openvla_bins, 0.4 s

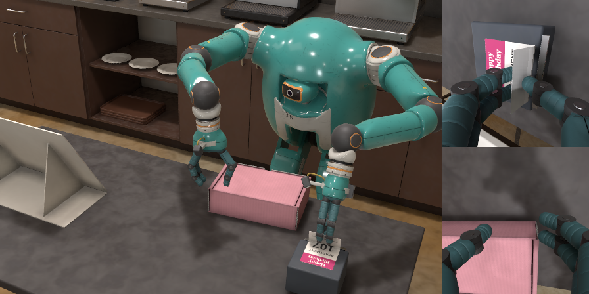R -19 86 1451, 8 91 40, -94 -6 34, 52, tips 0 -35 146, 12 34 147, -12 34 147. L 246 210 1293, -20 98 3, 34 4 94, 4, tips 0 16 146, 12 -5 147, -12 -5 147. Base. Camera 910, 1 -88 -48

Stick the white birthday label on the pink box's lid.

128 128 128 128 128 128 107 128 128 128 128 128 128 128 128 128 123 111 106 128 128 128 0 128 124 126 128 132 126 128 132 126 128 128 128
